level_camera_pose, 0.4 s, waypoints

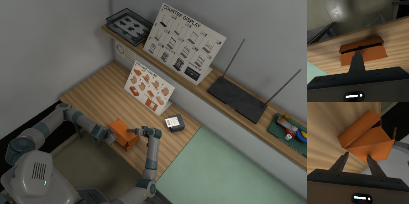R -4 1404 693, -58 71 40, -81 -55 -21, 74. L -126 1363 610, 30 91 28, -68 0 74, 0. Base. Camera 2308, 9 82 57, 99 -11 0
R499851423442571540419445479074 L468841402530591528432500574000 B500500500

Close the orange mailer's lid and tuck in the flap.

L472842401
